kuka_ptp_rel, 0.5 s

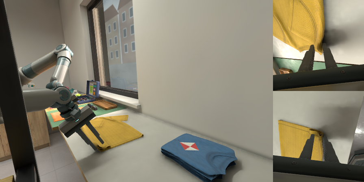R joints 107 84 -113 122 -107 59 -56, 554 -466 34, 46 8 -88, -88 -12 -47, 26. L joints 120 -9 -121 118 -100 64 45, 498 -84 36, 46 8 -88, -88 -12 -47, 26. Torso joints 640. Base. Camera 504 -1061 353, 38 91 -17, 92 -39 -6

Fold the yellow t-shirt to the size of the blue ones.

R: PTP_REL {A1 3.62, A2 2.19, A3 4.58, A4 1.68, A5 5.13, A6 6.84, A7 -2.42}
L: PTP_REL {A1 4.24, A2 1.69, A3 4.83, A4 1.30, A5 5.65, A6 2.04, A7 -2.68}
